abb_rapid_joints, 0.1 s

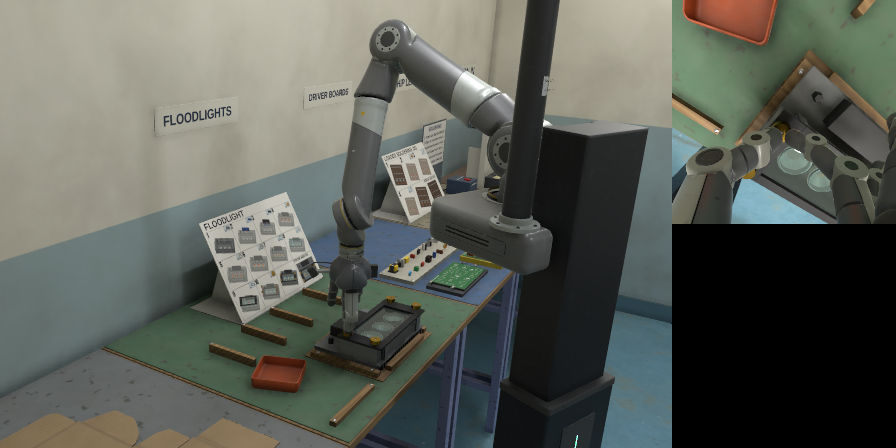R joints -9 57 25 129 87 -25 -20, 355 204 110, 0 0 -100, 86 -51 0, 2, tips 0 -14 174, 30 113 166, 0 11 177, -30 113 166. Torso joints 989. Base. Camera -790 1114 830, 76 -57 -31, -59 -81 4
MoveAbsJ [-8.8,56.9,25.3,129.4,87.1,-25.0,-19.9], vmax, fine, tool0;
g_MoveTo 1.6;
Set_thumb [0.0,-13.9,174.3];
Set_index [30.3,113.3,166.1];
Set_middle [0.0,11.0,177.1];
Set_ring [-30.3,113.3,166.4];
Set_torso [988.8];
Set_base [0.0,0.0,0.0];

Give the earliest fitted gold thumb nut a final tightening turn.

MoveAbsJ [-7.4,57.4,26.6,129.6,87.3,-26.3,4.0], vmax, fine, tool0;
g_MoveTo 0.0;
Set_thumb [0.0,-3.9,170.3];
Set_index [30.3,111.3,167.1];
Set_middle [0.0,-7.0,168.1];
Set_ring [-30.3,117.3,163.5];
Set_torso [987.5];
